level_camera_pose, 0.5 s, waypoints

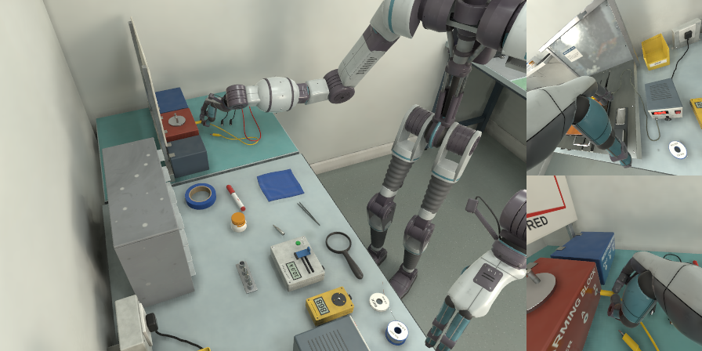R -290 1052 1454, -53 83 -16, -28 0 96, 0, tips 24 45 134, 27 68 137, 9 55 78. L 363 768 388, 0 100 0, 70 0 71, 119, tips 21 13 152, 30 -130 154, 6 -130 154. Base. Camera 1088, -1 69 73, 100 2 0
R428763613447583484472500596000t500500500i500500500m500500500 L591692347500600500570500571119t500500500i500500500m500500500 B500500500

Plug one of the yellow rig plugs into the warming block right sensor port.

R426763613438576481472501596000t503517490i504482488m500500501
